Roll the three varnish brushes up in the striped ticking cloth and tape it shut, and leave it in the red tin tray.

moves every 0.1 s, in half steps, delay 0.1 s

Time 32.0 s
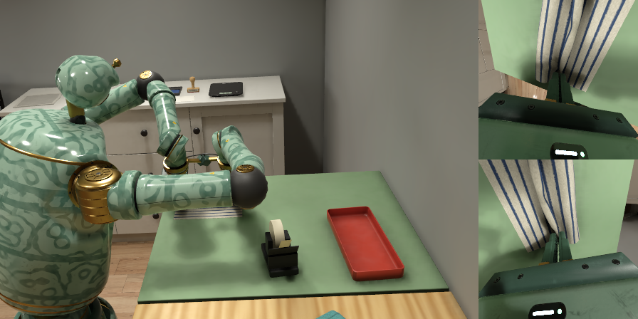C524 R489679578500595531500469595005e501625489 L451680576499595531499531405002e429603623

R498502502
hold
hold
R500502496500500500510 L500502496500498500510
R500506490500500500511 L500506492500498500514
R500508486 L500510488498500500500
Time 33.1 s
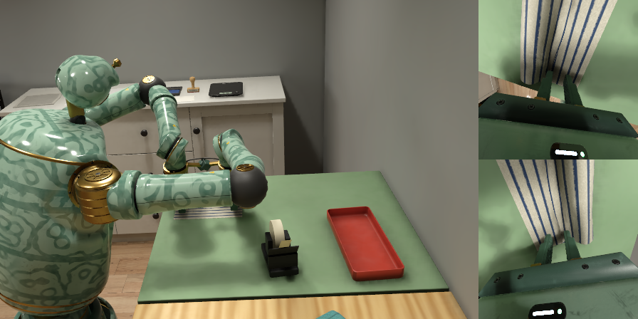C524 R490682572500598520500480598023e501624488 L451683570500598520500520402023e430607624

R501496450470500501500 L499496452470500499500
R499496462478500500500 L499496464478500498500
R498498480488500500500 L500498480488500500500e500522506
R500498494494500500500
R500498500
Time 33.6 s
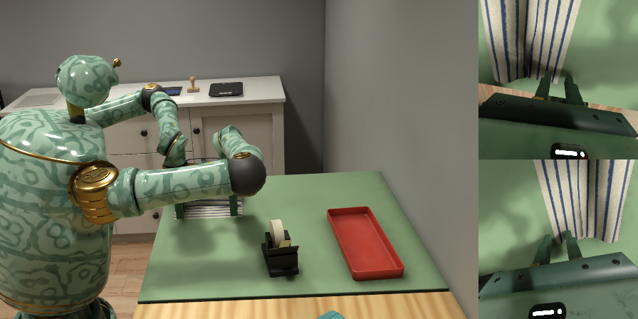C524 R490681562500600501500499600027e500618490 L451683561499600500500500400027e429614628

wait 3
R498500500
hold
R498500500
hold
hold
R500502500 L496502502
R502508502 L494508508
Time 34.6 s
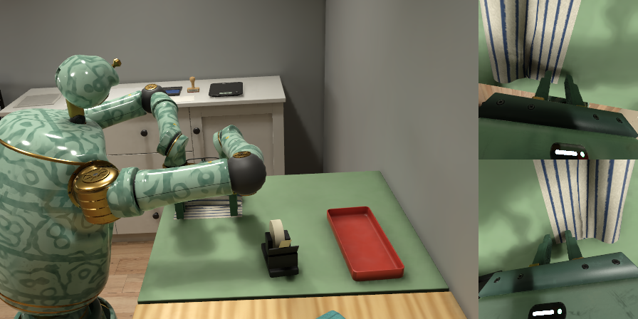C524 R490682563500600500500500600027e500618491 L451683561499600500500500400027e429615629

R502514502 L496514510500500498500
R500518502 L498518506
R500514500 L498516500
R500510498 L500510500
R500510498500500500500 L500508500
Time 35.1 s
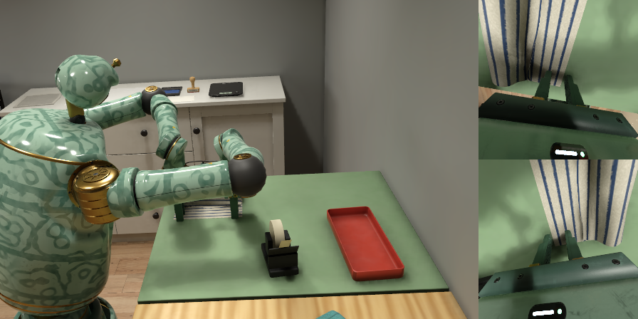C524 R490684563500600500500500600027e500619492 L450686562501600500500500400027e429617630

R500508498
R500506500498500500497 L500506500500500502497
R500506502 L500504504
R498504504498500500493 L500504506498500500495
R498504506 L500504506
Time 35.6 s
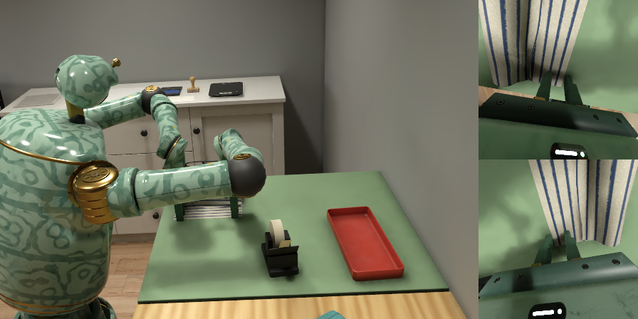C524 R490684563500600501499499600023e500619492 L450686562500600501500501400023e429617630

R500504504498500500496 L498504506498500500493
R500504504 L498504508500500500500
R500504506500500500496 L500504508500500500496
R500506506 L500504508
R500504506500500500495 L500504508500500500495
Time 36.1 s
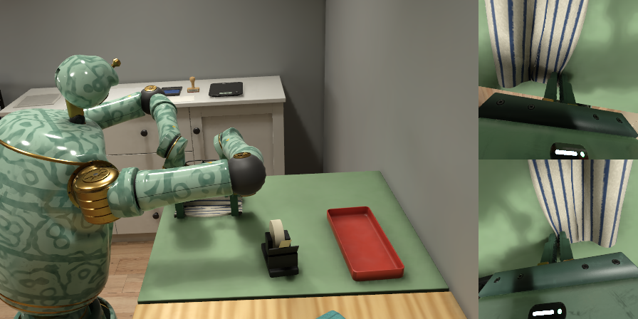C524 R490684565500600501499499600007e500619494 L450686564500600500500500400007e428617632

R498504506 L500504508
R498506504 L500504506
R500506502 L498504504
hold
hold
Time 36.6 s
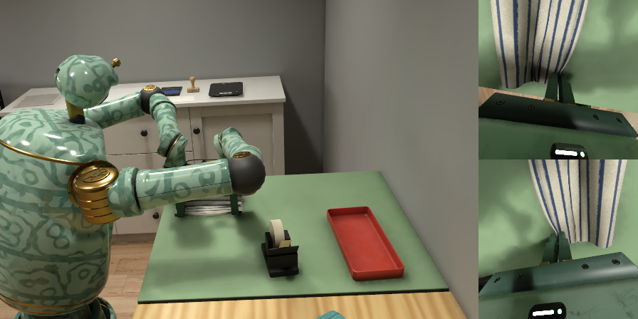C524 R490684566500600501499499600005e500619495 L450686565500600500500500400005e427617633

R500494504498502500500 L500492506
R500480510496502500500 L500480512
R498462520492502500500 L502460520494500500500
R499448530488500498500 L501448528488498500500
R499452542478500498500 L499452542478498500500
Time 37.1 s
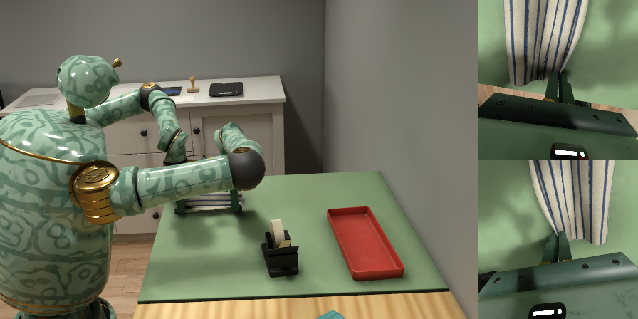C524 R490682568500600499500501600005e500616498 L451683567500600499500499400005e425614636

R501464550470500499500 L499464550470500501500
R501478554466500499500 L499480556466502501500
R501492552464500499500 L499496552466500501500
R501506544468500499500 L497508546470500501500
R503512536476500498500 L499516538474500498500
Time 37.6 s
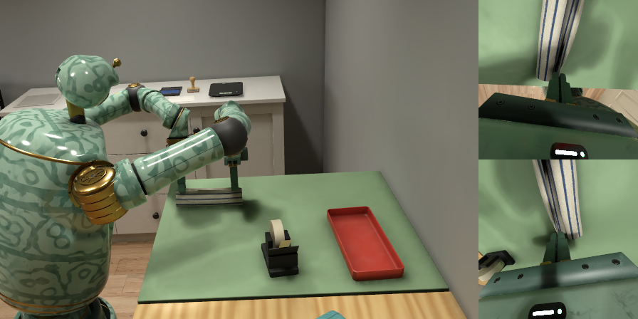C524 R490673581500596471500529596002e489608525 L451674580500596472500472404002e409621654

R502512524484500498500 L498514526482500498500
R500508516490500498500 L498510516488500500500
R500504508494500498500
L500502500
hold
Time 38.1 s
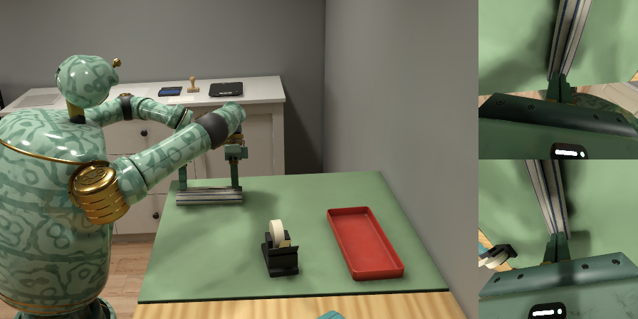C524 R490675588500590457500543590002e479611541 L451677587500591458500458409002e399630661

hold
R500502504502500500510 L498500504502500500510
R500504508504500500514 L498502508504500500514
R498504512508500500500 L498504512506500500500
R498504514510500500500 L498506514508500500500
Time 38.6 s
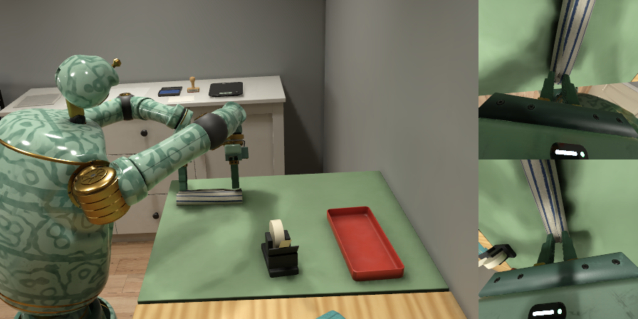C524 R490676589500591458500542591016e479611541 L451677588500591459500459409016e399630661

R498506514 L498506514508500500500
R500508516506500500500 L500508516506500500500
R498512522508500500500 L500510524508500500500
R499508528512500500500 L499508528512500500500
R498486526516500500500 L498486524516500500500
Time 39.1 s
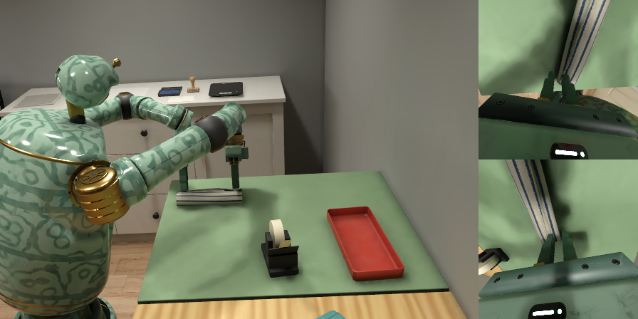C524 R490678593500594465500535594016e479614542 L451679592500594465500465406016e398629661

R498464518518498500500 L498464516518500500500
R500458510516500500500 L498458508516500500500
R500464504512500500500 L500464502514500500509
R500464502508500500500 L502478494512498494500
R500456498504502500500 L506488480512498484524e512494494
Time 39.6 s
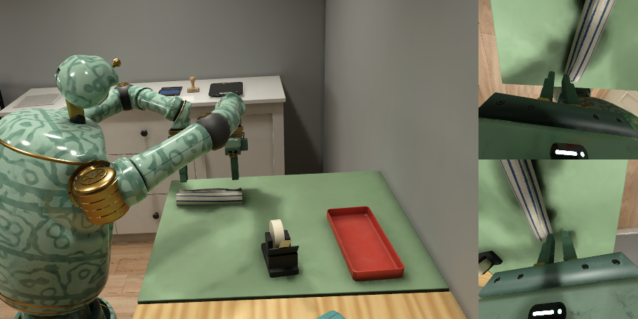C524 R490671598500597477500523597016e481610538 L451673597500598478500478402020e400620660

R500434492502506500500 L509494466515496472500e518496490
R502416486502510498500 L513494454519496462518
R507420464504524496500 L513494448521496458500
R513442440506542494503 L511498450519496462504
R522468416510560492500 L509504464512498474500
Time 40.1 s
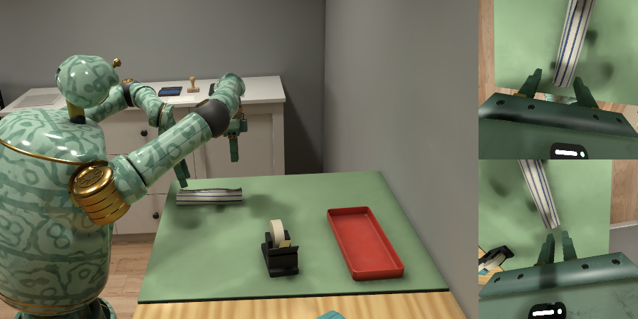C524 R491654594500598481510519598016e482599532 L453671587527596494500494400062e406616655

R526486398514574490503e564504369 L504508478506500486500
R526494388514580492500 L500506490
R526498386514582494500
R528498385512584496500
R528498385512584498504
